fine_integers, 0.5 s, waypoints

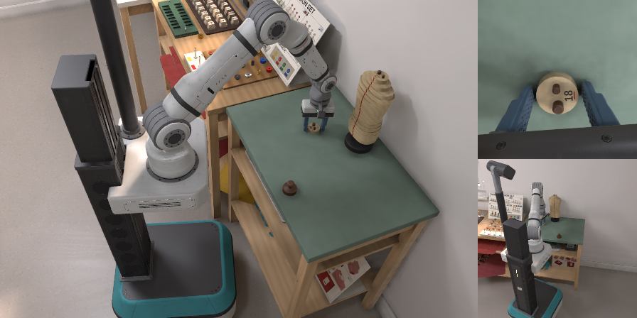R 570 222 14, 0 0 -100, -100 6 0, 55. Base. Camera 183 -897 1156, 6 65 -76, 100 -8 1
57019,22236,1395,21551,-22843,52,5477,0,0,0

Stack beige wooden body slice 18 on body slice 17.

57015,22233,1418,21551,-22842,51,3277,43,2,11
